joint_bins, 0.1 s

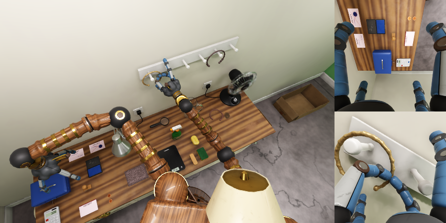R joints -31 63 -34 74 6 -36 132, 719 561 1471, 58 82 5, 79 -54 -28, 1, tips 0 -10 162, 116 0 177, 1 11 162, -115 0 177. L joints 54 112 81 92 -112 -97 -59, -32 850 1377, 0 0 -100, 0 -100 0, 195, tips 0 110 179, 110 0 179, 0 -110 179, -110 0 179. Torso joints 444. Camera 23 233 2357, 44 18 -88, 36 -93 -1

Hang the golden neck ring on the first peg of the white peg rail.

129 128 124 127 126 130 133 0 128 128 128 128 128 128 128 128 128 128 128 128 128 128 128 128 128 128 128 255 128 128 128 128 128 128 128 128 128 128 128 128 129
